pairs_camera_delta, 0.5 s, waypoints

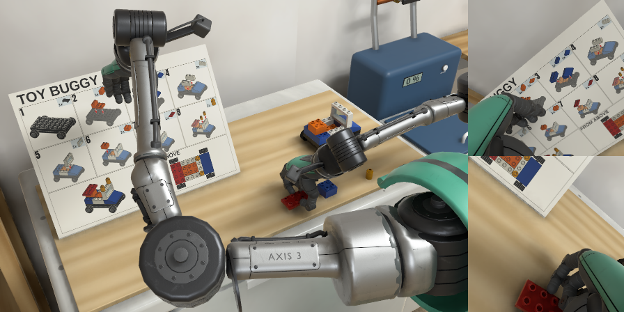R 137 95 1081, 1 79 61, -50 -52 69, 15, tips 17 25 107, 18 67 108, 6 44 69, -10 40 61, -21 40 54. L -160 -82 893, 3 79 61, 47 53 -71, 96, tips 15 12 123, 21 -106 124, 4 -106 125, -13 -107 122, -28 -104 102. Base. Camera 759, -3 -79 -61

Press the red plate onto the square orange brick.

R: position x=+17 y=-62 z=+20 rotation rx=-0.6 ry=-18.7 rz=-15.2 grip=-15 thumb thumb_x=+0 thumb_y=+2 thumb_z=-2 index index_x=+1 index_y=-5 index_z=-2 middle middle_x=+0 middle_y=+0 middle_z=-4 ring ring_x=+0 ring_y=+1 ring_z=-3 little little_x=+0 little_y=+1 little_z=-2 | L: position x=+0 y=+0 z=+0 | base forward=+0 left=+0 turn_left=+0.0
